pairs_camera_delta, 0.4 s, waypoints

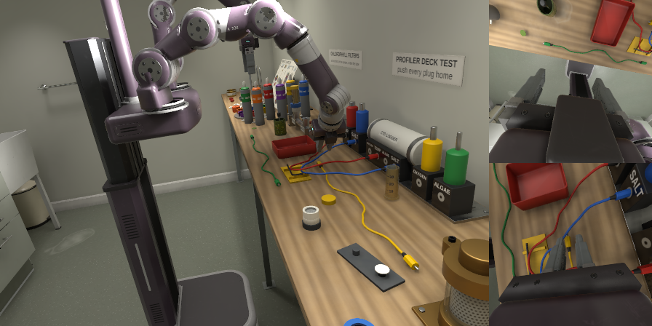R 260 -55 1048, 8 52 85, 99 -14 -1, 22. L 20 -369 1268, 13 92 36, 13 35 -93, 94. Base. Camera 1293, -13 -92 -36

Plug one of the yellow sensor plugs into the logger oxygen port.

R: position x=-5 y=+16 z=-3 rotation rx=-0.4 ry=-3.2 rz=-1.2 | L: position x=+0 y=+0 z=+0
